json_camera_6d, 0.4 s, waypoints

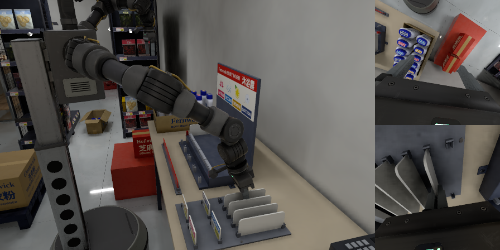R 205 253 862, 30 86 42, -23 -37 90, 4. L -236 -457 1543, 1 93 38, -43 -34 84, 110. Base. Camera 607, -1 -93 -38
{"right": {"position": [0.205, 0.253, 0.862], "rotation": [-0.927, 0.366, -0.084, -0.227, -0.366, 0.902], "gripper": 0.004}, "left": {"position": [-0.236, -0.457, 1.543], "rotation": [-0.904, 0.174, -0.391, -0.427, -0.337, 0.839], "gripper": 0.110}, "base": [0.000, 0.000, 0.000]}

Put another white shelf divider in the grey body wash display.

{"right": {"position": [0.204, 0.241, 0.858], "rotation": [-0.926, 0.368, -0.084, -0.227, -0.366, 0.902], "gripper": 0.000}, "left": {"position": [-0.237, -0.458, 1.543], "rotation": [-0.904, 0.174, -0.390, -0.427, -0.337, 0.839], "gripper": 0.110}, "base": [0.000, 0.000, 0.000]}
